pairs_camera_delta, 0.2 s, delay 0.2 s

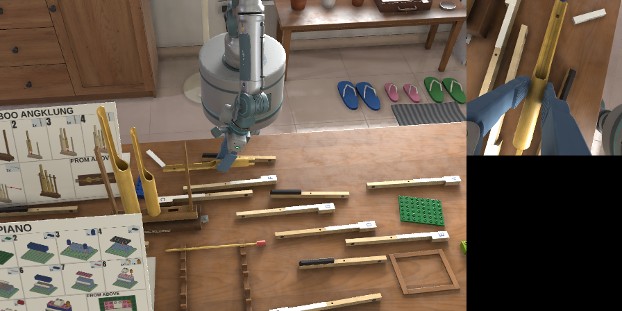R -38 14 1593, -36 66 66, -8 -73 68, 26. Base. Camera 1959, -1 -69 -73

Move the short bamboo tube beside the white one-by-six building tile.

position x=-7 y=-6 z=-2 rotation rx=-0.6 ry=+2.2 rz=+2.0 grip=-26 | base forward=+0 left=+0 turn_left=+0.0
